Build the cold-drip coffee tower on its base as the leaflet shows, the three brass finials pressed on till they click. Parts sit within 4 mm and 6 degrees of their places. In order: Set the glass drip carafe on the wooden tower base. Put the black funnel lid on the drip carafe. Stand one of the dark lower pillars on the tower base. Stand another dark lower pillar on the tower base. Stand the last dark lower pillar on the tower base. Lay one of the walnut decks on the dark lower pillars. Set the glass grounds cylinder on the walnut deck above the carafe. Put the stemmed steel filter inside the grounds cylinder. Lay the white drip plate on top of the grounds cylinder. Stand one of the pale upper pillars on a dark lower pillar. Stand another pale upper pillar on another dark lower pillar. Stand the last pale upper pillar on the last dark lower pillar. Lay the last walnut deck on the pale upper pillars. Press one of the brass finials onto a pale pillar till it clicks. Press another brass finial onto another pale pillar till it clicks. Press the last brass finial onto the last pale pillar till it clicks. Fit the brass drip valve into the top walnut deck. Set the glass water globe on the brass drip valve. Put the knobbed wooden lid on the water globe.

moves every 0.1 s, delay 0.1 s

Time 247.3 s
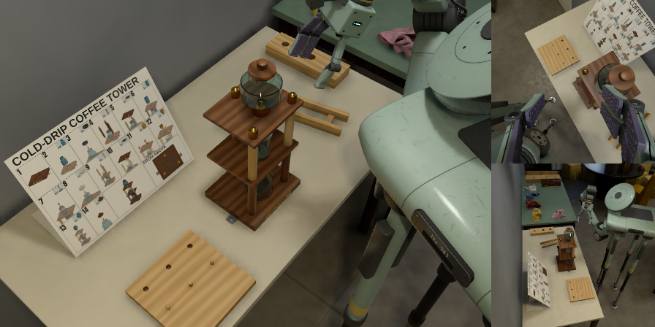C552 R530658429460591486467499594080e603665481

R506506489
hold
R500500500
hold
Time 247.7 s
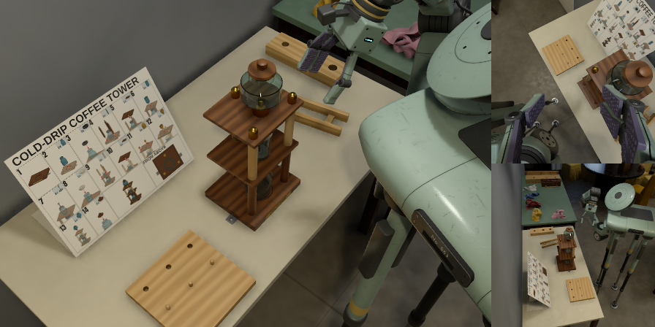C552 R533660424459590486467500594080e605666481

hold
hold
hold
hold
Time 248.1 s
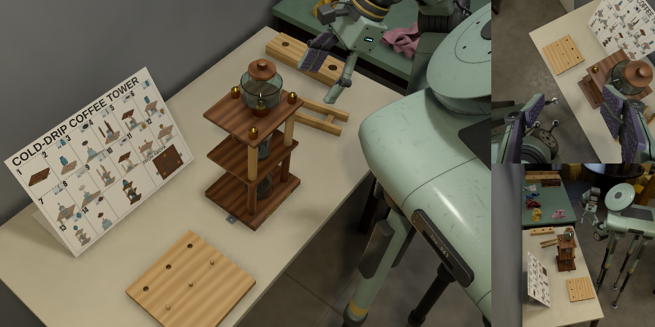C552 R533660424459590485467500594080e605666481

hold
hold
hold
hold
